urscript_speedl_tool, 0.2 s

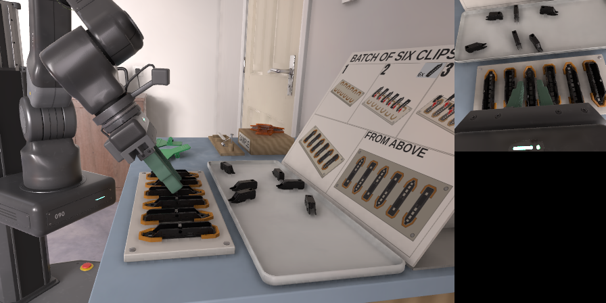R -82 178 500, 59 80 12, 19 0 -98, 26. Camera 214, 1 24 97, 100 -4 0

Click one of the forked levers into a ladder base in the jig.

speedl(in_tool([0.084, -0.016, -0.023, 0.09, 0.00, -0.09]), a=5)
rq_move(195)
